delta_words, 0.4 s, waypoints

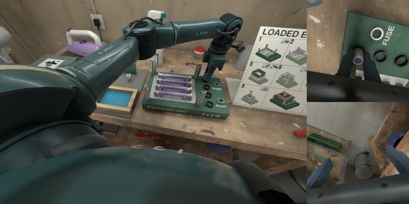R 449 263 -82, 1 100 0, -42 0 91, 110. L 247 357 453, 0 100 0, -16 0 -99, 22. Base. Head 36 50. Camera 425, 0 77 64, 100 0 0

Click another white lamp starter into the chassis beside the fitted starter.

R near 1 L up 13 tipaway 0 open 12 B500500500 E499500
